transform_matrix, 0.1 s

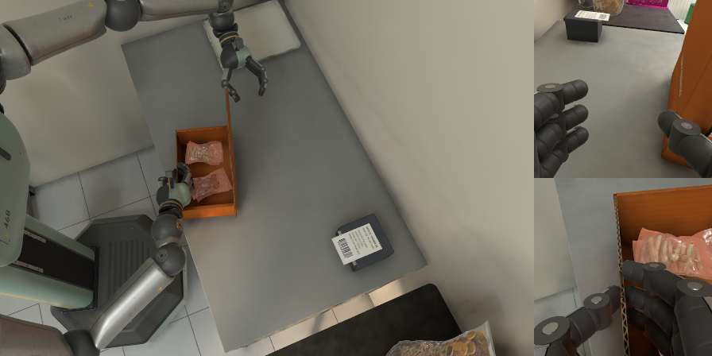R 386 163 823, 4 86 -50, 100 -4 1, 0, tips 0 -7 144, 23 7 146, 0 7 146, -23 6 146. L 615 355 914, 25 -91 -33, -96 -27 3, 59, tips 0 39 144, 23 -37 146, 0 -38 147, -23 -38 146. Base. Camera 593 -325 1929, 4 37 -93, 99 -11 0
right matrix: 0.011 0.999 0.039 0.386 0.504 -0.040 0.863 0.163 0.863 0.010 -0.504 0.823; gripper: 0.000; thumb: 0.000 -0.007 0.144; index: 0.023 0.007 0.146; middle: 0.000 0.007 0.146; ring: -0.023 0.006 0.146
left matrix: 0.111 -0.963 0.246 0.615 -0.308 -0.269 -0.913 0.355 0.945 0.026 -0.326 0.914; gripper: 0.059; thumb: 0.000 0.039 0.144; index: 0.023 -0.037 0.146; middle: 0.000 -0.038 0.147; ring: -0.023 -0.038 0.146
base: 0.000 0.000 0.000

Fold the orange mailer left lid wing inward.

right matrix: 0.023 0.999 0.029 0.385 0.500 -0.037 0.865 0.162 0.865 -0.006 -0.501 0.805; thumb: 0.000 0.022 0.124; index: 0.023 -0.010 0.137; middle: 0.000 -0.011 0.138; ring: -0.023 -0.011 0.138
left matrix: 0.103 -0.965 0.240 0.597 -0.299 -0.261 -0.918 0.354 0.949 0.022 -0.316 0.913; gripper: 0.060; thumb: 0.000 0.040 0.144; index: 0.023 -0.038 0.146
